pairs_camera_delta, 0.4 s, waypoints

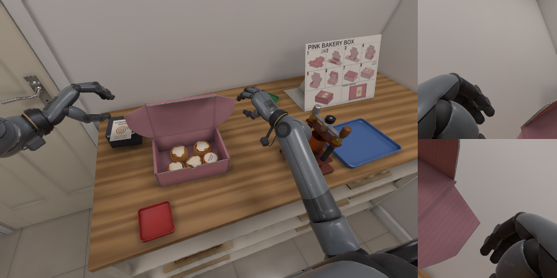R 130 -126 721, -43 -10 90, -32 -91 -25, 36, tips 17 20 123, 26 73 124, 6 73 124, -15 73 121. L -282 -91 535, 63 5 78, -12 99 4, 36, tips 16 -21 124, 26 -73 124, 6 -74 124, -15 -73 121. Base. Head -17 47. Camera 1466, 0 -68 -73

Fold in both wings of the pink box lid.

R: position x=+0 y=+1 z=+0 grip=-1 thumb thumb_x=+0 thumb_y=+0 thumb_z=+0 index index_x=+0 index_y=-1 index_z=+0 middle middle_x=+0 middle_y=-1 middle_z=+0 ring ring_x=+0 ring_y=+0 ring_z=+0 | L: position x=-49 y=+30 z=+42 rotation rx=+1.7 ry=-26.9 rz=-3.9 grip=+1 thumb thumb_x=+0 thumb_y=+0 thumb_z=+0 index index_x=+0 index_y=+0 index_z=+0 middle middle_x=+0 middle_y=+0 middle_z=+0 ring ring_x=+0 ring_y=-1 ring_z=+0 | base forward=+0 left=+0 turn_left=+0.0 | head pan=+0.1 tilt=+0.0
